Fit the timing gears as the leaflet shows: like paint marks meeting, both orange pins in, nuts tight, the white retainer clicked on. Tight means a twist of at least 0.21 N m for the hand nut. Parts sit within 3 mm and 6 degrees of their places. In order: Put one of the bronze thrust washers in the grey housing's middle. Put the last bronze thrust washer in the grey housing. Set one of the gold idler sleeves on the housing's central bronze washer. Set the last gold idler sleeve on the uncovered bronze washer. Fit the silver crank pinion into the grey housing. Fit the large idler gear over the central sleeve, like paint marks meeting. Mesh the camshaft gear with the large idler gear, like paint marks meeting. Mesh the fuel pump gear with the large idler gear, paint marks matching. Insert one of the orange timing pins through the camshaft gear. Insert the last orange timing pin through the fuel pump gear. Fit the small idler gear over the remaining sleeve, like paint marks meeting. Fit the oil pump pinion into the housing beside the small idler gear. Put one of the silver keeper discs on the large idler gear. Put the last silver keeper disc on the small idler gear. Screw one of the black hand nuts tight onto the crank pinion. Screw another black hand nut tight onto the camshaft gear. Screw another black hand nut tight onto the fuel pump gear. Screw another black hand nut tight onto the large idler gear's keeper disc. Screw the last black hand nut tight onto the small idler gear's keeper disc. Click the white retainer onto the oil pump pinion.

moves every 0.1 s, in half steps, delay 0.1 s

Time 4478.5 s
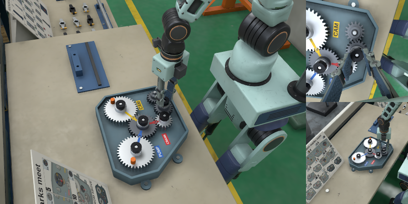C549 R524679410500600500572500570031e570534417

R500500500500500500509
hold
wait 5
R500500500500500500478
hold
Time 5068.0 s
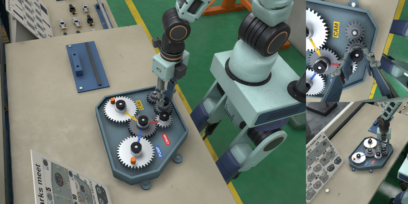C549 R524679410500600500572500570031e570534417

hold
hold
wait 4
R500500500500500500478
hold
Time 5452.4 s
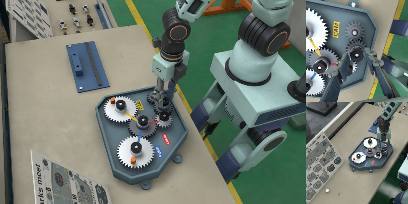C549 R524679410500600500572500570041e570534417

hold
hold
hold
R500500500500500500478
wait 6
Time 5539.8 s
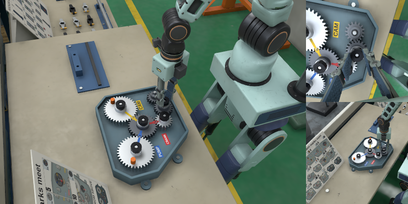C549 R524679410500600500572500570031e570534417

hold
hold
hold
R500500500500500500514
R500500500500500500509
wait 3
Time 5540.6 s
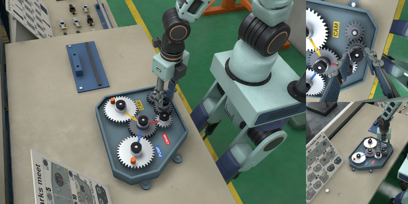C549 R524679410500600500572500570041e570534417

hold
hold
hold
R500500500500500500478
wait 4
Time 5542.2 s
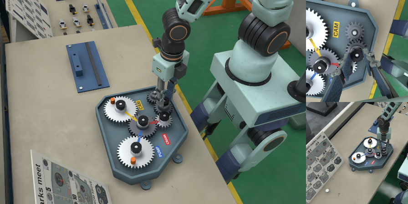C549 R524679410500600500572500570031e570534417

hold
hold
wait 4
R500500500500500500478
hold
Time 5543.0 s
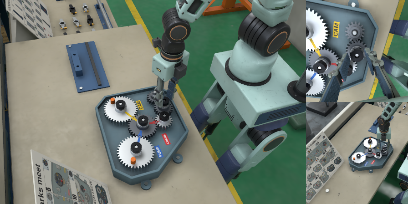C549 R524679410500600500572500570040e570534417

hold
hold
hold
hold
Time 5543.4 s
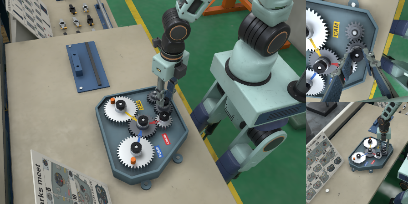C549 R524679410500600500572500570032e570534417

hold
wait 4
R500500500500500500514
R500500500500500500509
hold
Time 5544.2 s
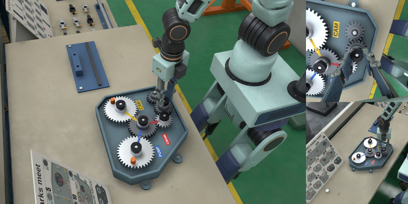C549 R524679410500600500572500570033e570534417

hold
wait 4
R500500500500500500478
hold
hold
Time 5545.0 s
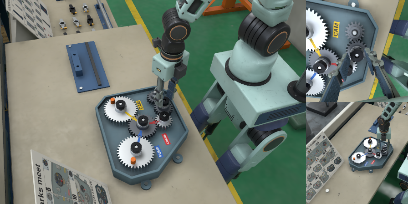C549 R524679410500600500572500570037e570534417

hold
hold
hold
hold
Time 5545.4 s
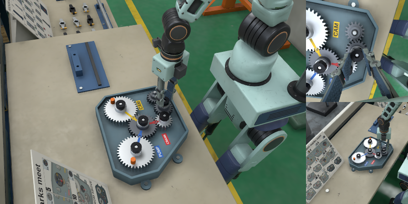C549 R524679410500600500572500570031e570534417

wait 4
R500500500500500500515
R500500500500500500509
hold
hold
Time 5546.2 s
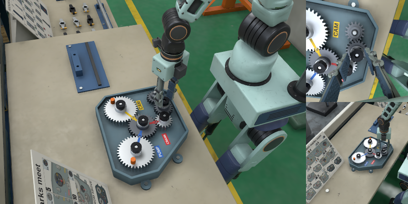C549 R524679410500600500572500570040e570534417

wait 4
R500500500500500500478
hold
hold
hold
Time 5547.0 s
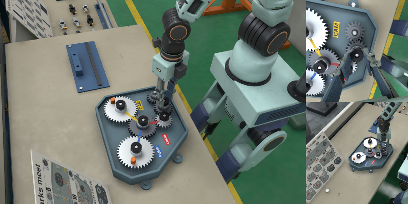C549 R524679410500600500572500570032e570534417

hold
hold
hold
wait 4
R500500500500500500515
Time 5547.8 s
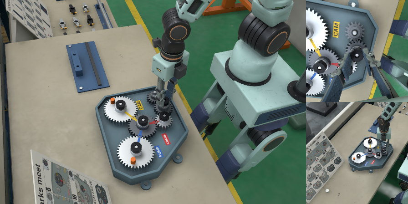C549 R524679410500600500572500570031e570534417

R500500500500500500509
hold
hold
hold
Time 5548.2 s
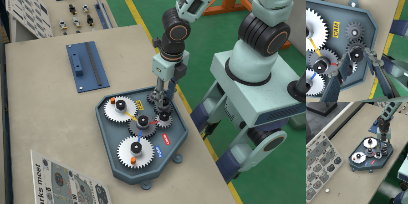C549 R524679410500600500572500570041e570534417

hold
hold
hold
R500500500500500500478
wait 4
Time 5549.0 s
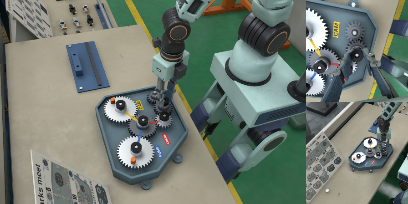C549 R524679410500600500572500570032e570534417

hold
hold
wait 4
R500500500500500500514
R500500500500500500509
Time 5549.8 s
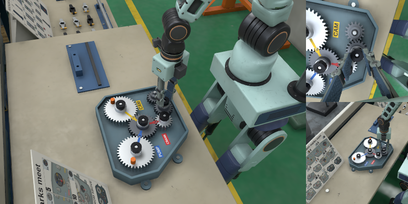C549 R524679410500600500572500570031e570534417

hold
hold
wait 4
R500500500500500500478
hold
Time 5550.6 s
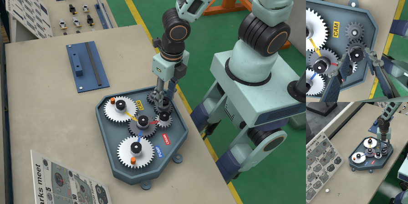C549 R524679410500600500572500570041e570534417

hold
hold
hold
hold
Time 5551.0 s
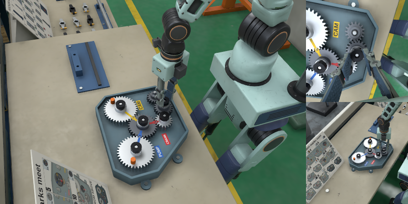C549 R524679410500600500572500570032e570534417

hold
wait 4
R500500500500500500515
R500500500500500500509
hold
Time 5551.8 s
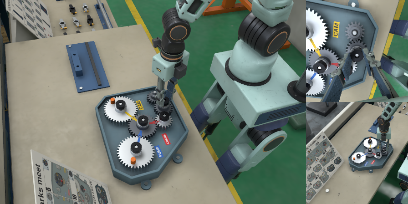C549 R524679410500600500572500570032e570534417

hold
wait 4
R500500500500500500478
hold
hold
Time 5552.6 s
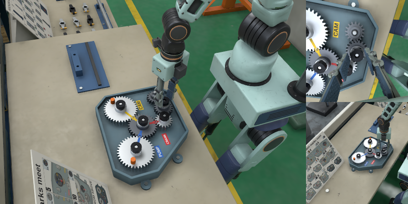C549 R524679410500600500572500570040e570534417

hold
hold
hold
hold
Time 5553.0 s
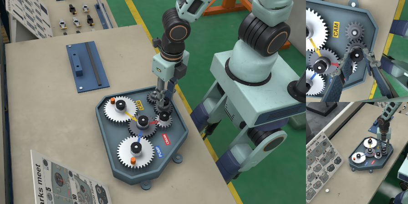C549 R524679410500600500572500570032e570534417

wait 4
R500500500500500500514
R500500500500500500509
hold
hold
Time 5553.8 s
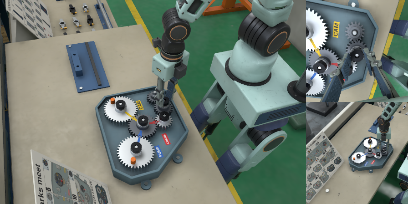C549 R524679410500600500572500570039e570534417

hold
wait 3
R500500500500500500478
hold
hold
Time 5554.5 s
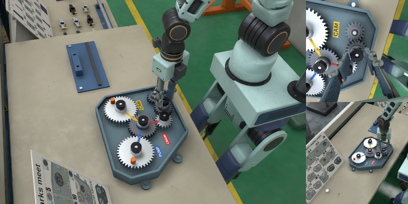C549 R524679410500600500572500570036e570534417

hold
hold
hold
hold
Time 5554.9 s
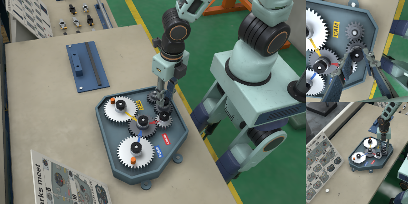C549 R524679410500600500572500570031e570534417

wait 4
R500500500500500500515
R500500500500500500509
hold
hold
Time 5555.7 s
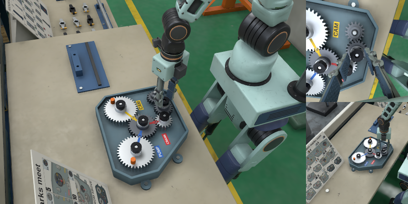C549 R524679410500600500572500570040e570534417

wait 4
R500500500500500500478
hold
hold
hold
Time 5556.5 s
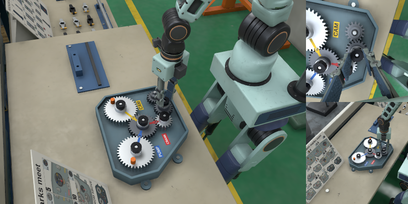C549 R524679410500600500572500570032e570534417

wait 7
R500500500500500500515
R500500500500500500509
hold
hold
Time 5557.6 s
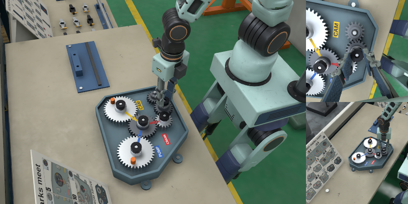C549 R524679410500600500572500570031e570534417

hold
hold
hold
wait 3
R500500500500500500478
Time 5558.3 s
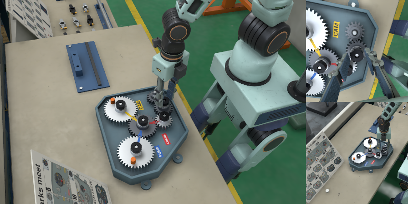C549 R524679410500600500572500570041e570534417

hold
hold
hold
hold
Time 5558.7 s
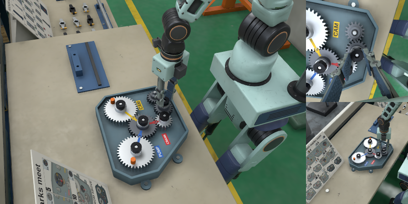C549 R524679410500600500572500570032e570534417

hold
hold
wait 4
R500500500500500500514
R500500500500500500509
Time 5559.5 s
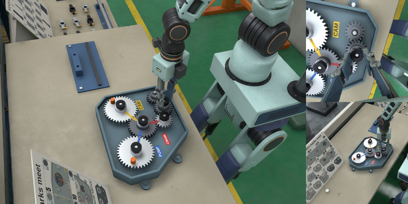C549 R524679410500600500572500570032e570534417

hold
hold
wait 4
R500500500500500500478
hold
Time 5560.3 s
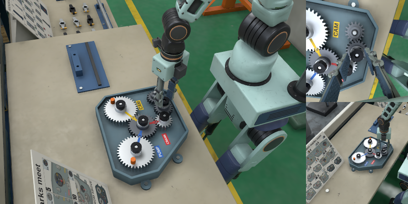C549 R524679410500600500572500570040e570534417

hold
hold
hold
hold
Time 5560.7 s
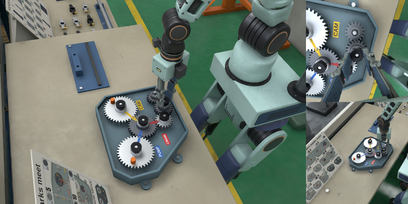C549 R524679410500600500572500570032e570534417

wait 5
R500500500500500500515
R500500500500500500509
hold
hold
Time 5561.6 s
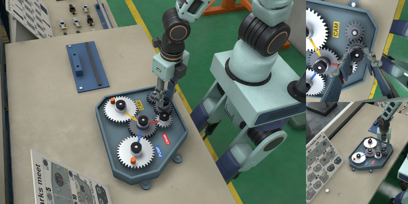C549 R524679410500600500572500570040e570534417

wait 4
R500500500500500500478
hold
hold
hold
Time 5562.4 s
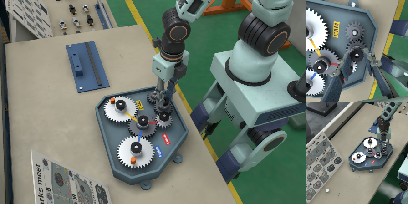C549 R524679410500600500572500570032e570534417

hold
hold
hold
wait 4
R500500500500500500514
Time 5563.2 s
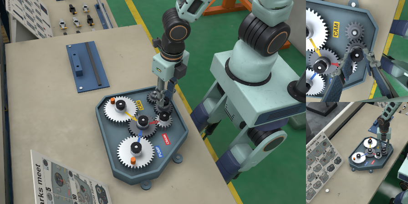C549 R524679410500600500572500570031e570534417

R500500500500500500509
hold
hold
hold
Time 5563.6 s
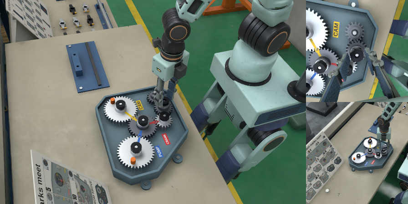C549 R524679410500600500572500570041e570534417

hold
hold
hold
R500500500500500500478
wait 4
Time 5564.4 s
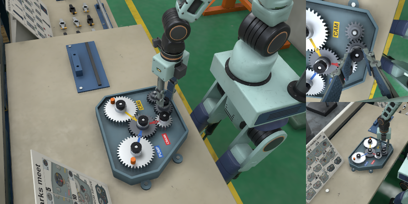C549 R524679410500600500572500570032e570534417

hold
hold
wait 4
R500500500500500500515
R500500500500500500509
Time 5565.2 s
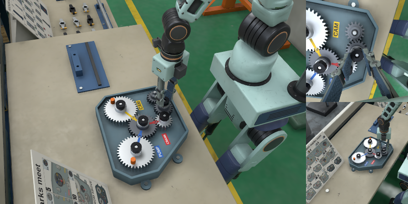C549 R524679410500600500572500570031e570534417

hold
hold
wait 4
R500500500500500500478
hold
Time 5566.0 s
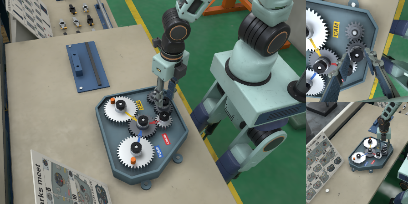C549 R524679410500600500572500570041e570534417

hold
hold
hold
hold
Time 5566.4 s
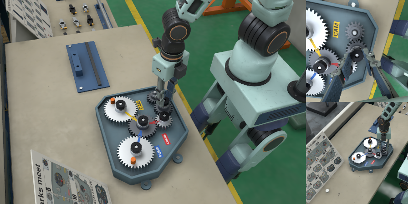C549 R524679410500600500572500570032e570534417

hold
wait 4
R500500500500500500514
R500500500500500500509
hold
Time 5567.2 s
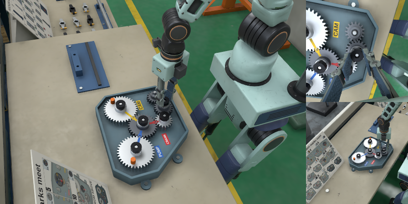C549 R524679410500600500572500570031e570534417

hold
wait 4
R500500500500500500478
hold
hold
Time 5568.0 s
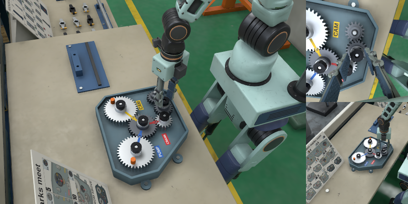C549 R524679410500600500572500570040e570534417

hold
hold
hold
hold
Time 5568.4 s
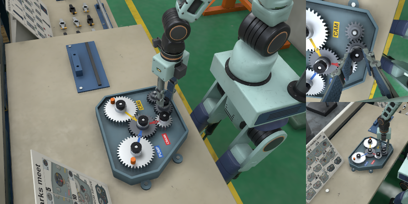C549 R524679410500600500572500570032e570534417

hold
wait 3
R500500500500500500515
R500500500500500500509
hold
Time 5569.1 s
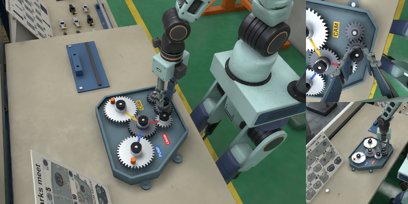C549 R524679410500600500572500570037e570534417

hold
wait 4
R500500500500500500478
hold
hold
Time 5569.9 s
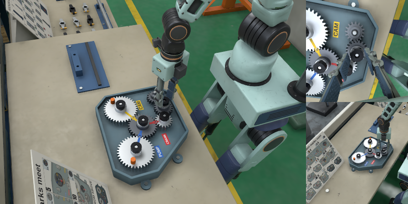C549 R524679410500600500572500570037e570534417

hold
hold
hold
hold
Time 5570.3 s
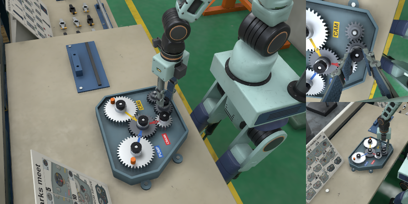C549 R524679410500600500572500570031e570534417

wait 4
R500500500500500500514
R500500500500500500509
hold
hold
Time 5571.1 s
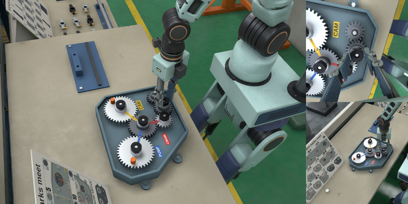C549 R524679410500600500572500570041e570534417

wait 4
R500500500500500500478
hold
hold
hold
